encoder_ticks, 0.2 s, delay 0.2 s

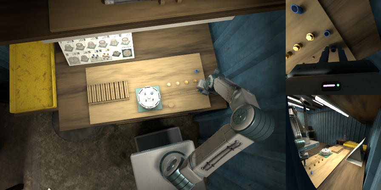R joints 56 41 23 113 -29 32 23, 431 -286 34, 0 0 -100, -58 -81 0, 27. Torso joints 564. Base. Camera 284 122 1128, 18 -5 -98, -23 -97 0
2681,2517,2307,3329,1715,2411,2309,27,564,0,0,2048

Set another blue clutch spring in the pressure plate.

2681,2515,2308,3329,1716,2413,2309,12,564,0,0,2048
